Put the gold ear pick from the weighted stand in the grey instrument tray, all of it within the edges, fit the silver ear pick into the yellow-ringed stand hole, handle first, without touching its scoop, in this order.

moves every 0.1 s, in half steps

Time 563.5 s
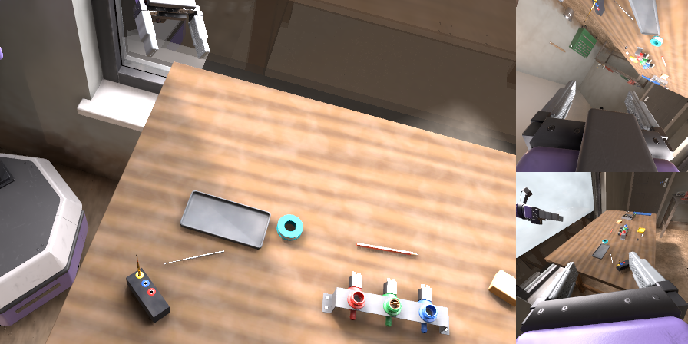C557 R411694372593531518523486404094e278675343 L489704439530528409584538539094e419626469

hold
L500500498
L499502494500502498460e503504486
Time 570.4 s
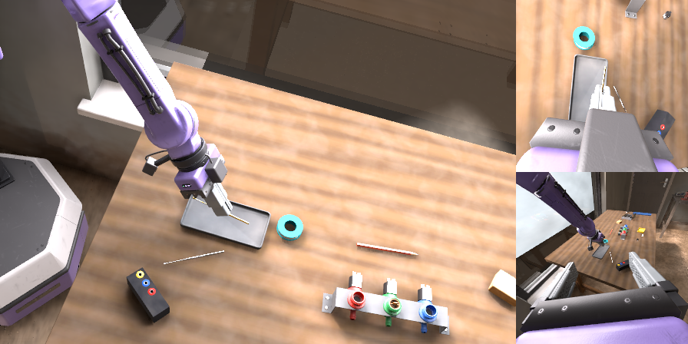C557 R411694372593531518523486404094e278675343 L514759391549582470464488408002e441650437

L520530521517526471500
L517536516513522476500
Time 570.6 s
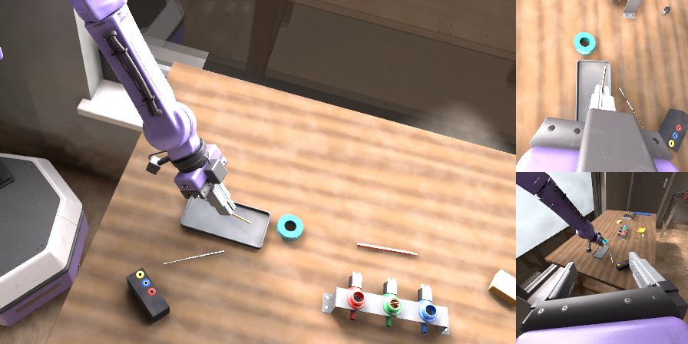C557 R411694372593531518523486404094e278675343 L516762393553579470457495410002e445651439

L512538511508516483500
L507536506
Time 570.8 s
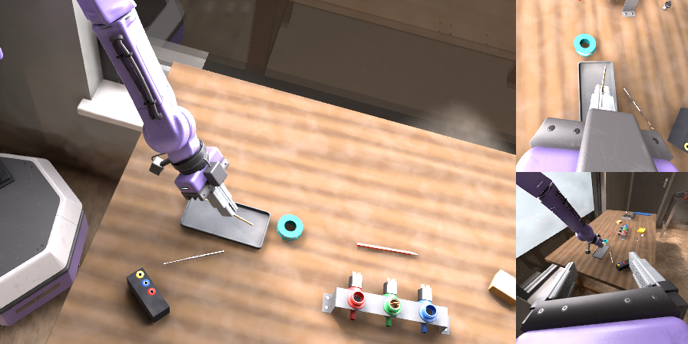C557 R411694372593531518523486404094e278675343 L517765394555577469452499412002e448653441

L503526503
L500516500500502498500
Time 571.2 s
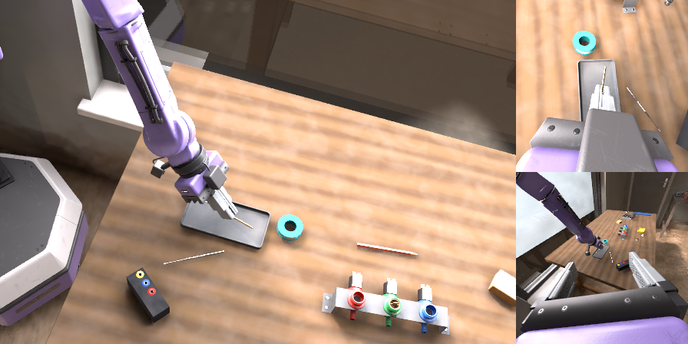C557 R411694372593531518523486404094e278675343 L517767394556577469451500413002e451655441

hold
hold
L500500500
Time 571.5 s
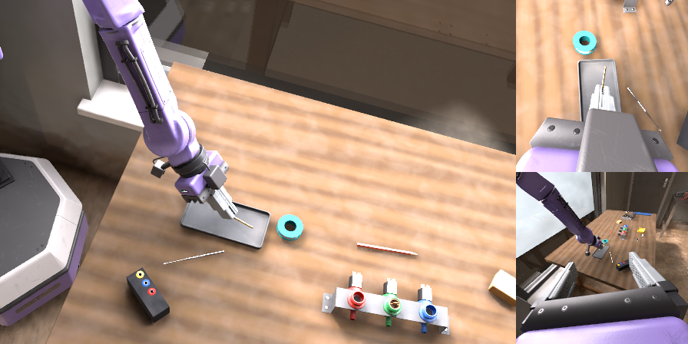C557 R411694372593531518523486404094e278675343 L517768394556577469451500413002e452655442

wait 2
L500502500
L500504500501500504500
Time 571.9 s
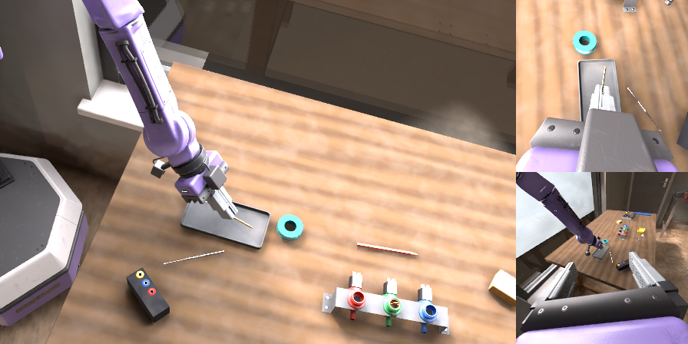C557 R411694372593531518523486404094e278675343 L517768394556577469451500413002e452655442

L500512500504500509500
L500520500508500512500
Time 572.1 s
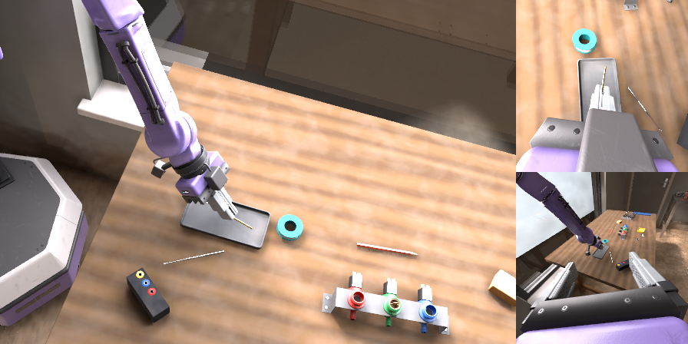C557 R411694372593531518523486404094e278675343 L517768394555578469451500413002e451656441

L500526500508500512500
L498528500506500510500
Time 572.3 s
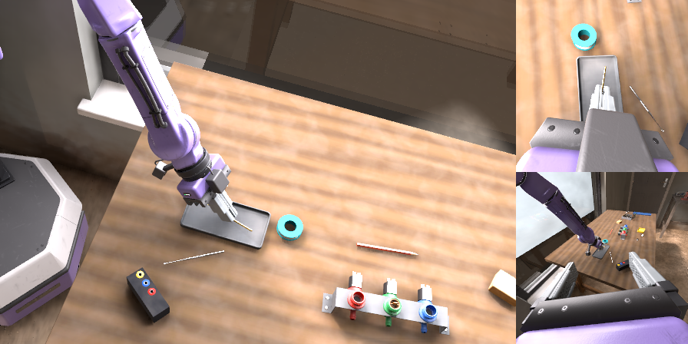C557 R411694372593531518523486404094e278675343 L517770394552580471451500413002e450657439

L500522500
L498514500501500504511
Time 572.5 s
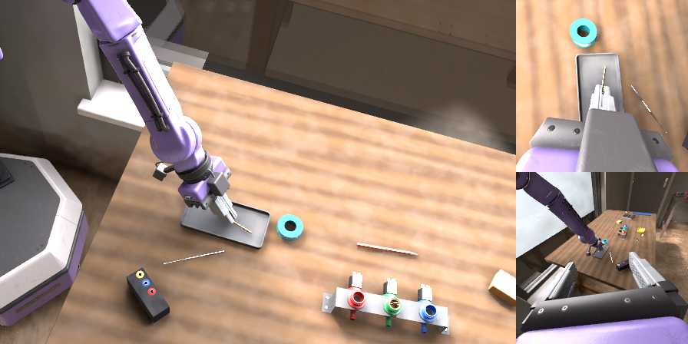C557 R411694372593531518523486404094e278675343 L517772394550582472451500413002e450658437

hold
L500502500500500500500
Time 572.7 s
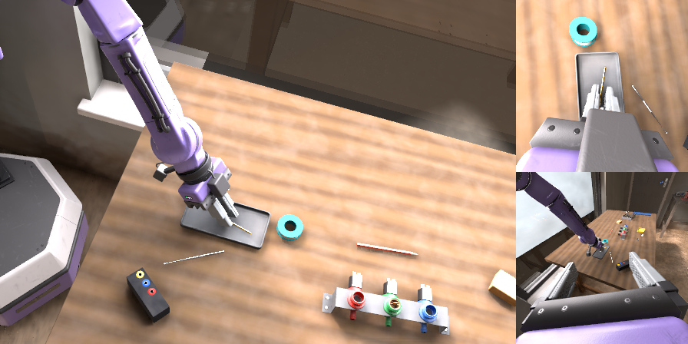C557 R411694372593531518523486404094e278675343 L517773394550582472451500413013e451659437

hold
hold
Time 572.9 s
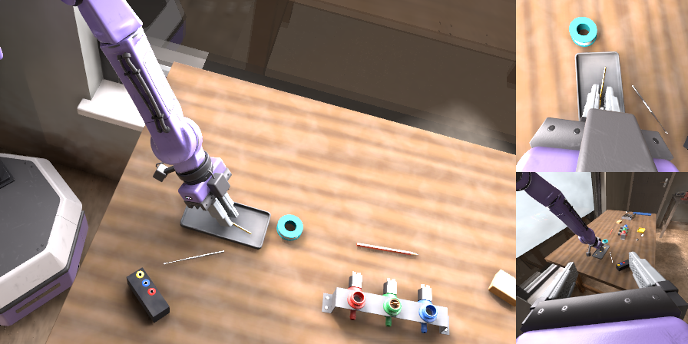C557 R411694372593531518523486404094e278675343 L517773394550582472452500413013e451659437

hold
hold
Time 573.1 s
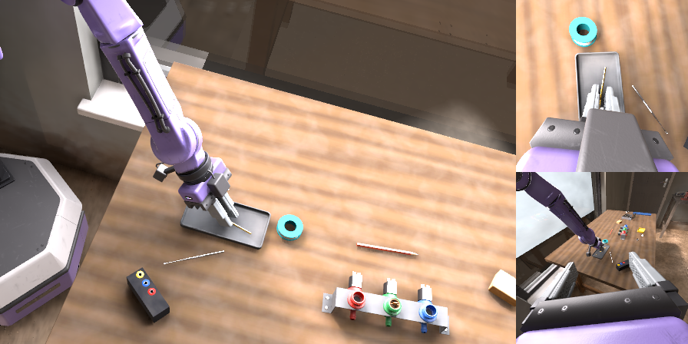C557 R411694372593531518523486404094e278675343 L517773394550582472452500413013e451659437

L500498502
L500494500
L498482500
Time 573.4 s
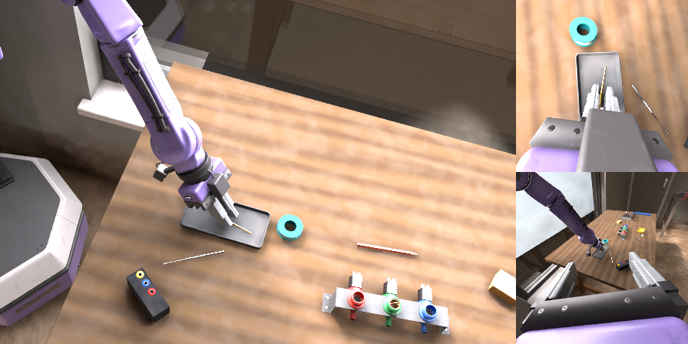C557 R411694372593531518523486404094e278675343 L517773394550582472452500413013e451659437

L498468500498496502523
L495454495489488502500
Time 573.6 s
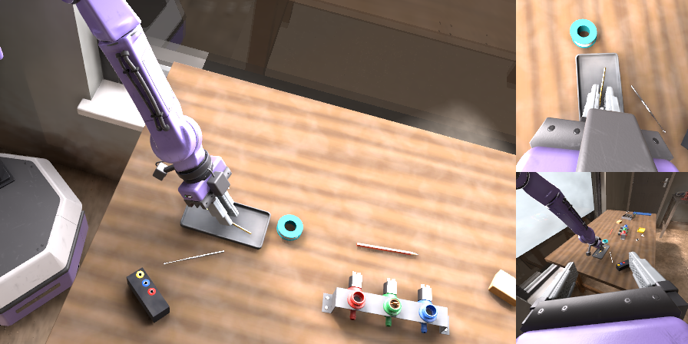C557 R411694372593531518523486404094e278675343 L517771394550582472452500412022e449657437

L494444490479474502500
L489446483465454503500
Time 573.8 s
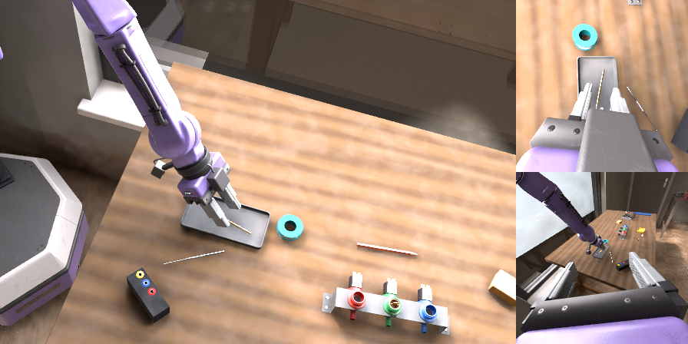C557 R411694372593531518523486404094e278675343 L517767393551581471456496410036e448655438

L484454478450438506500
L481464473441426506500
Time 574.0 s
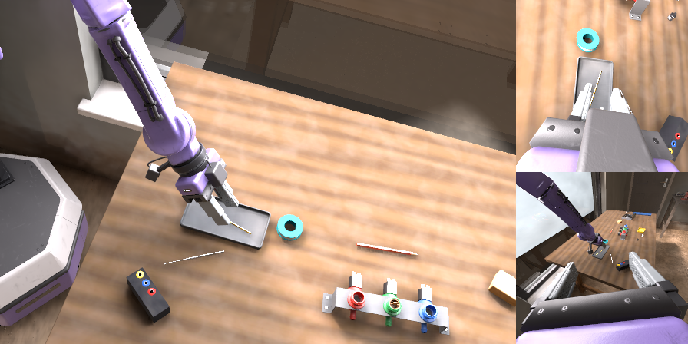C557 R411694372593531518523486404094e278675343 L516764392553579471465489407036e446652439

L482470471435420506500e528490541
L482472470433416508500e530500533
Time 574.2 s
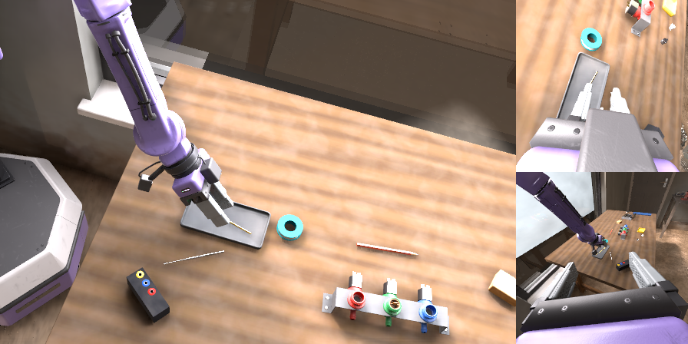C557 R411694372593531518523486404094e278675343 L514761390559575469490469405036e448651442

L482474470431412508500
L482476470429410507500
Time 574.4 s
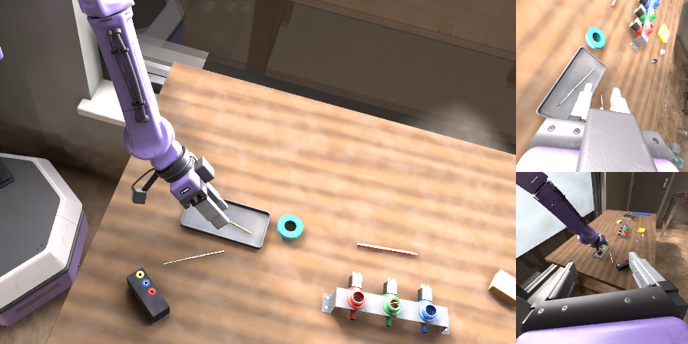C557 R411694372593531518523486404094e278675343 L513758387564570470512452413036e450651444

L484478470427408507500
L484478470427408507500
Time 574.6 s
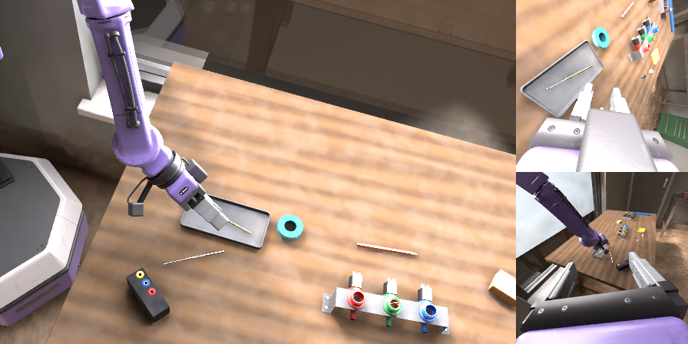C557 R411694372593531518523486404094e278675343 L511757385570567474533438429036e452653445

L486482472427408507500
L487484475427410507500
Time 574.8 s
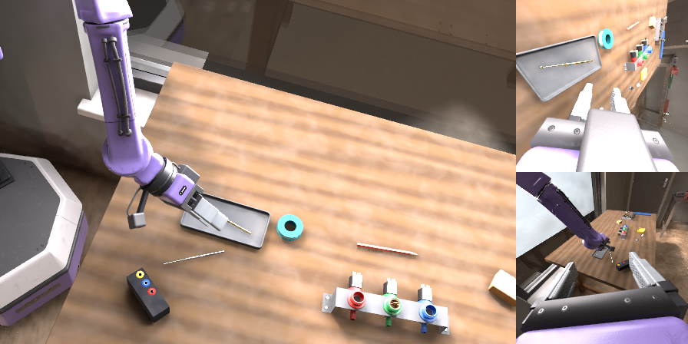C557 R411694372593531518523486404094e278675343 L511756383573564477546429446036e453654444

L487488477427410507500
L486490479427410507500
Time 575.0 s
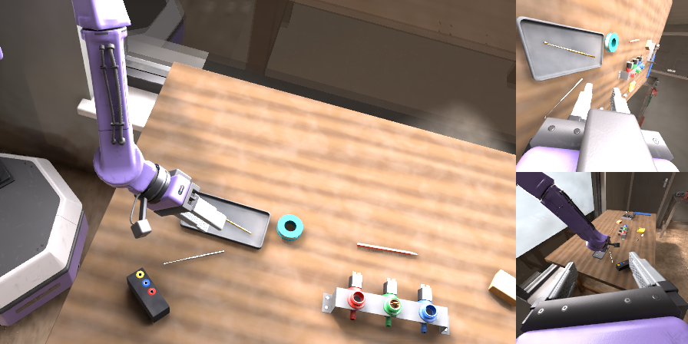C557 R411694372593531518523486404094e278675343 L509754381577562485559422481036e453656442

L486492481427408507500
L486494481427408507500
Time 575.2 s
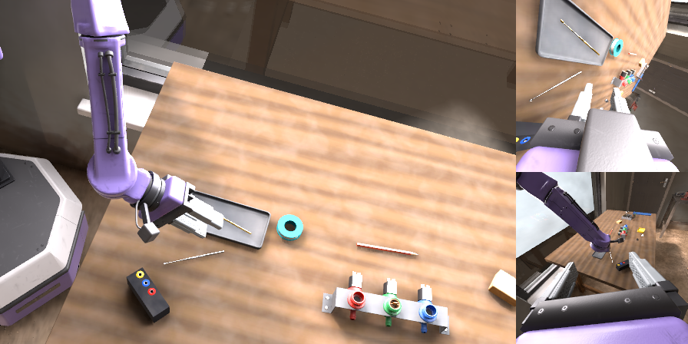C557 R411694372593531518523486404094e278675343 L508753379579561492562422511036e454659440

L485498483429408507500
L485502484429408507500e503532476
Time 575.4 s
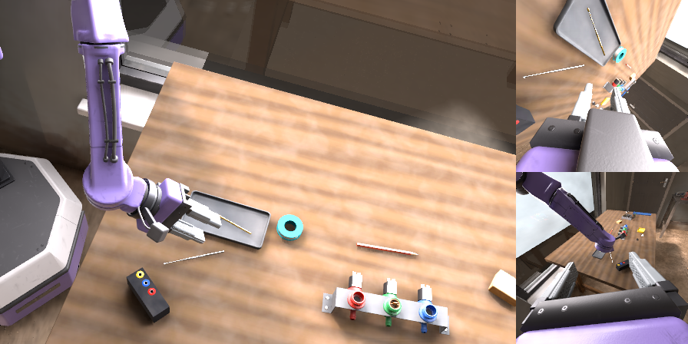C557 R411694372593531518523486404094e278675343 L507753378578562500557429540036e454661439

L485504486429408507500e504532480
L484508488427408507500e506530483
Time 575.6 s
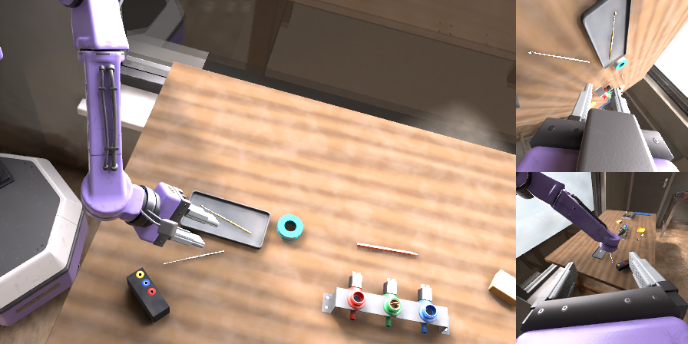C557 R411694372593531518523486404094e278675343 L506753377577564505549437560036e454664437

L484512488427410507500
L484516490429412505500
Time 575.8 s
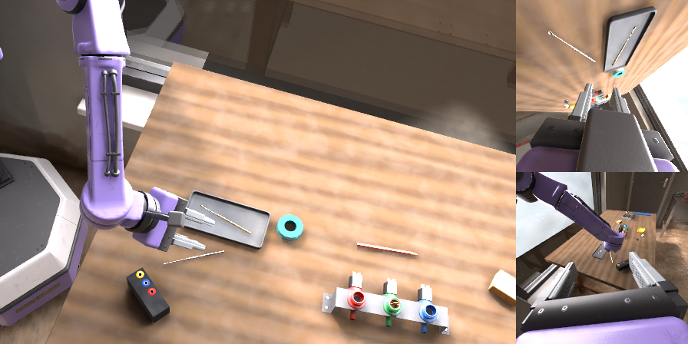C557 R411694372593531518523486404094e278675343 L505754376572568512528456585036e455666436

L484520490433416506500
L485528493439422507500
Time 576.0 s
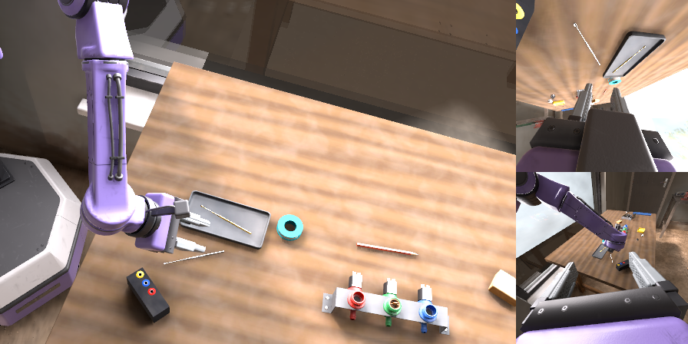C557 R411694372593531518523486404094e278675343 L504755375568572515508473596036e456669435

L487536493445430507500
L491548496458448505500
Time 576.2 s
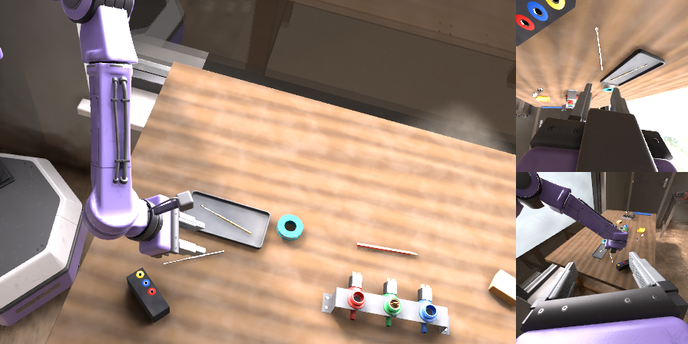C557 R411694372593531518523486404094e278675343 L503758374563576517488488599036e458671436

L494554499473464502500
L498548500485480501500
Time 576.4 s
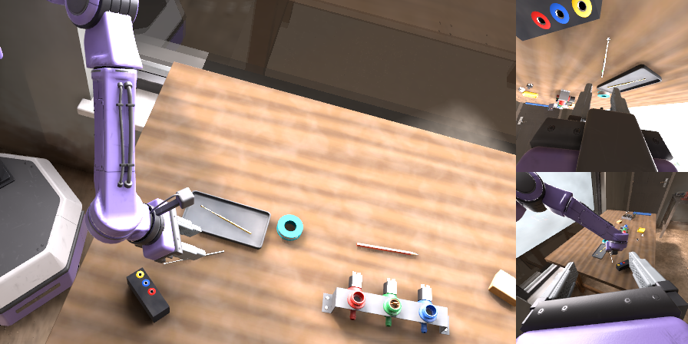C557 R411694372593531518523486404094e278675343 L502762374560578517477497597036e459674435

L500538500
L500524500
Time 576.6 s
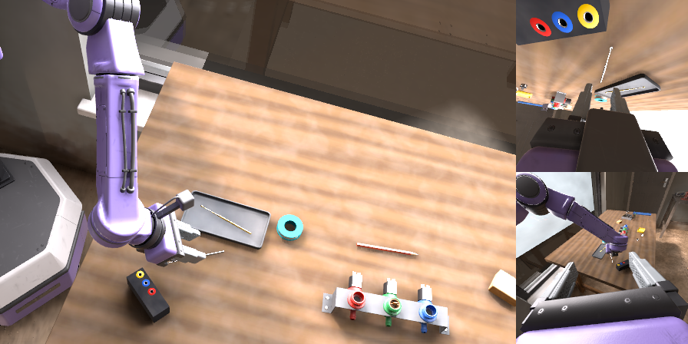C557 R411694372593531518523486404094e278675343 L502765374559579517473499596036e459677435

hold
hold
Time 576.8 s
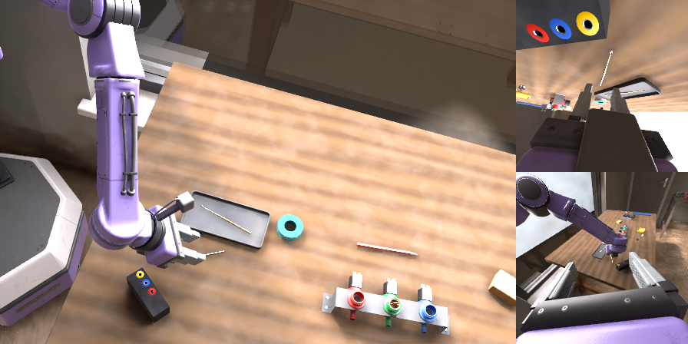C557 R411694372593531518523486404094e278675343 L502767374559579517472500596036e459677434

hold
hold
L502502500
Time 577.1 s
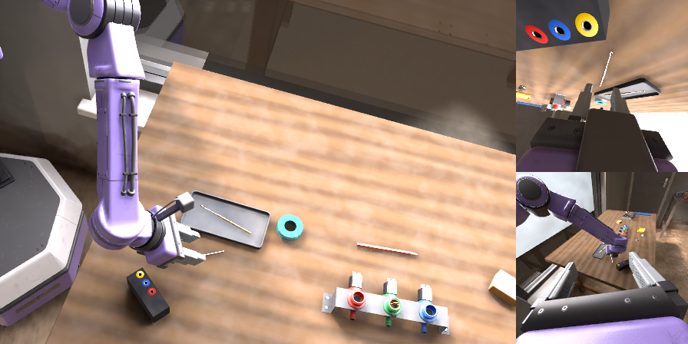C557 R411694372593531518523486404094e278675343 L502767374559579517473500596036e459678434

L502506500
L504520501
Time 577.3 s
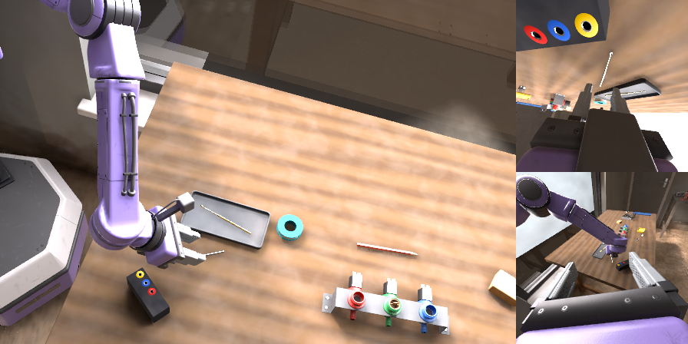C557 R411694372593531518523486404094e278675343 L502767374559579517473500596036e459678434

L504532501
L504536501
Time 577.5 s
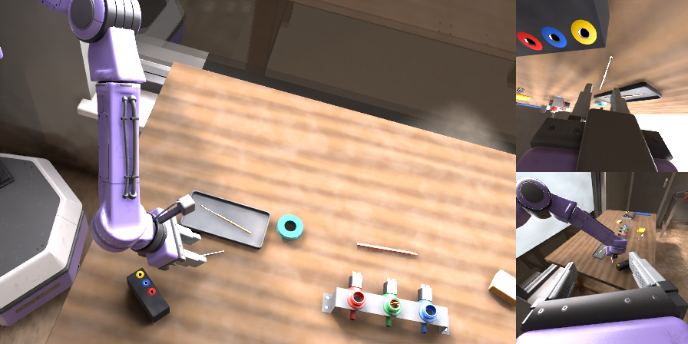C557 R411694372593531518523486404094e278675343 L502770374559579517473500596036e460679434

L504534501
L502524500
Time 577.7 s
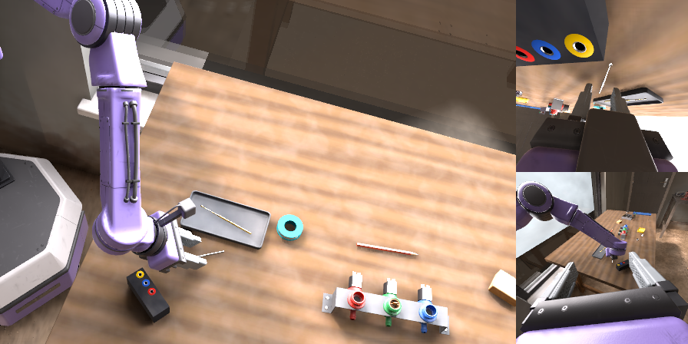C557 R411694372593531518523486404094e278675343 L503772374559579517473499596036e460681433

L502514500498502500500
hold
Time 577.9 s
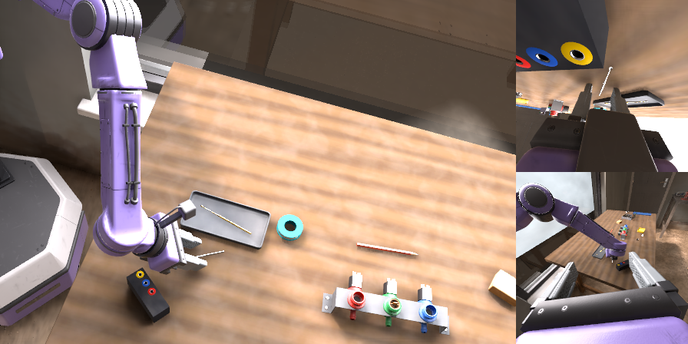C557 R411694372593531518523486404094e278675343 L503774374559579517473500596036e460682433

hold
hold
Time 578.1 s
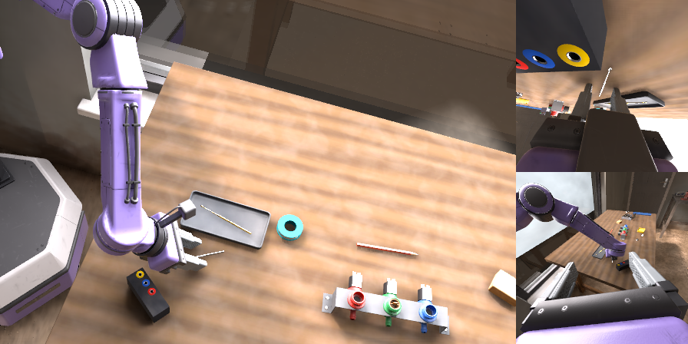C557 R411694372593531518523486404094e278675343 L503774374559579516473500596036e460682433

L500500500500500500464
hold
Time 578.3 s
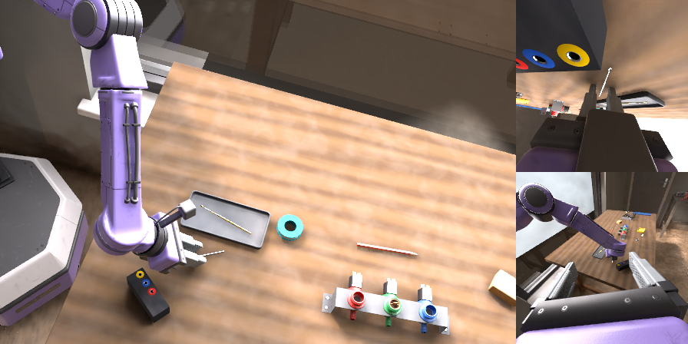C557 R411694372593531518523486404094e278675343 L503774374559579516473500596021e460682433

hold
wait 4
L500496500
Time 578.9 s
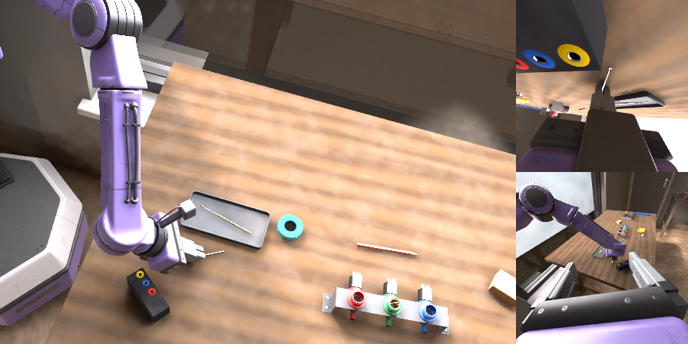C557 R411694372593531518523486404094e278675343 L503774374559579516473500596002e460682433

L500486500
L498472500498498502500
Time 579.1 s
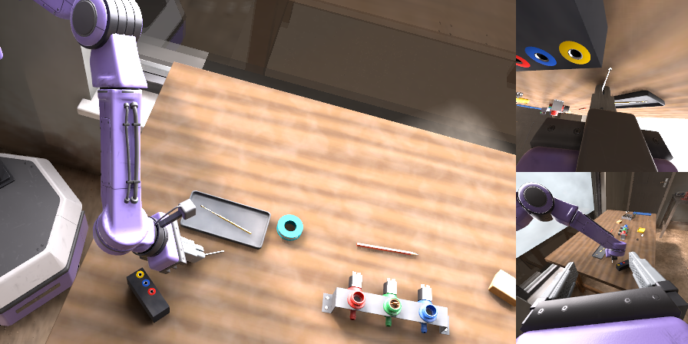C557 R411694372593531518523486404094e278675343 L503773374559579516473500596002e460682433

L494452499492494509500
L488438497484488515500
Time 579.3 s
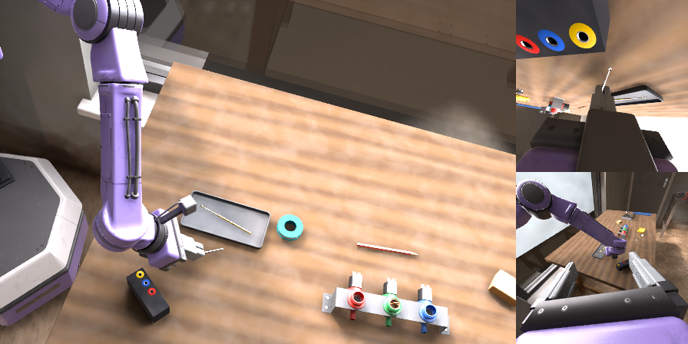C557 R411694372593531518523486404094e278675343 L502769374558580516472502596002e460680434

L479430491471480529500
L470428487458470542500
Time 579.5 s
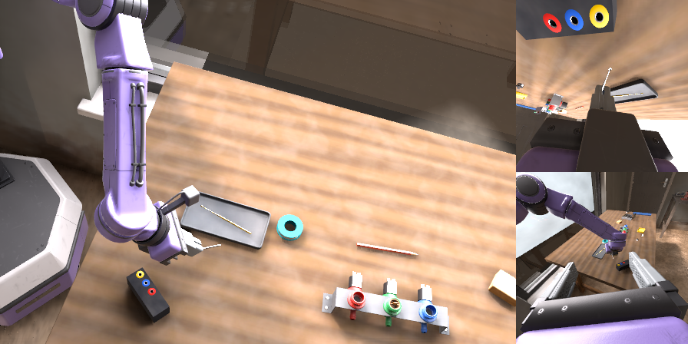C557 R411694372593531518523486404094e278675343 L501765374553583514468505595002e462677438

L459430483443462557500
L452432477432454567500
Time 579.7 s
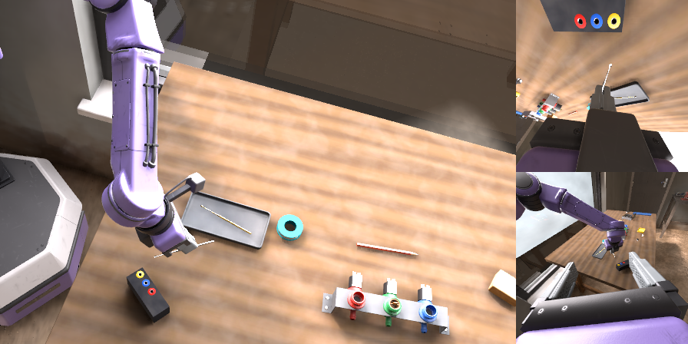C557 R411694372594531518523486404094e278675343 L498759372537593504456514589002e466674444

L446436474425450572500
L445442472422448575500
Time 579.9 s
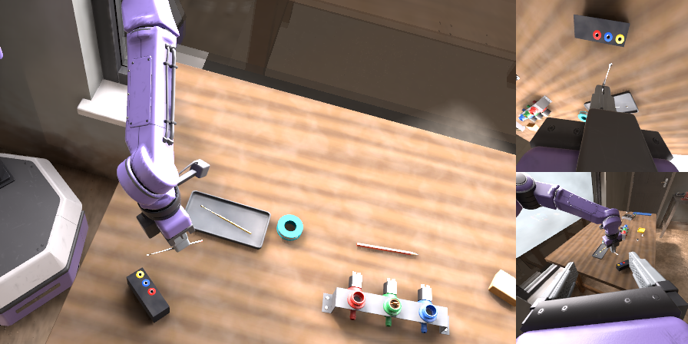C557 R411694372593531518523486404094e278675343 L494755371523597493445519581002e471674453

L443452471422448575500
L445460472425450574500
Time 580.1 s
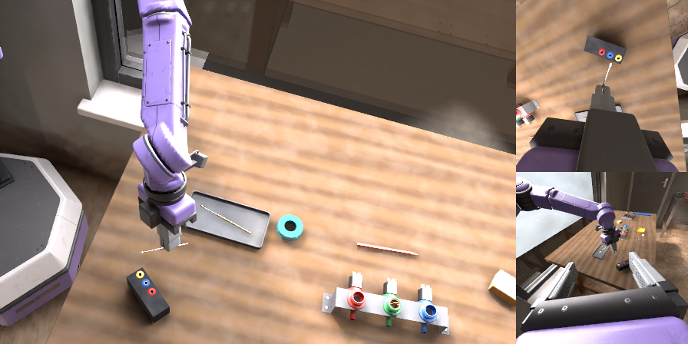C557 R411694372593531518523486404094e278675343 L489751368502596471427521565002e475677463

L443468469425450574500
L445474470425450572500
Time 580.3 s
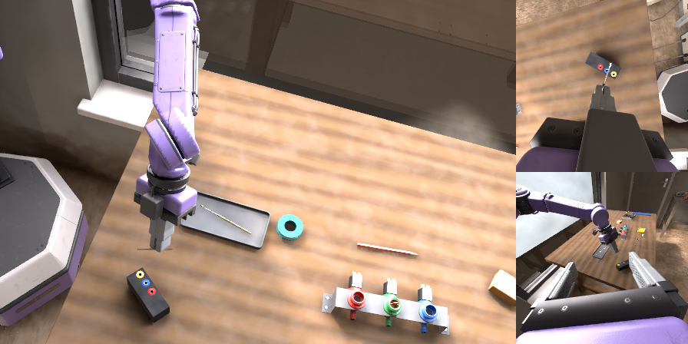C557 R411694372593531518523486404094e278675343 L485749366492590457418519555002e478682471

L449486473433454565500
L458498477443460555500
